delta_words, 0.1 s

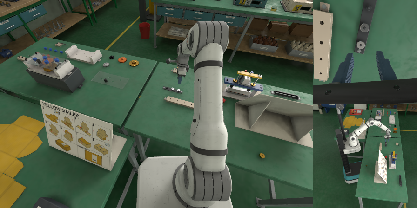R 157 654 693, 0 100 0, 3 0 100, 38. Base. Head -2 53. Camera 764, 0 80 60, 100 0 0

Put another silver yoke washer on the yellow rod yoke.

R left 30 down 16 away 4 ccw 1 B500500500 E501500
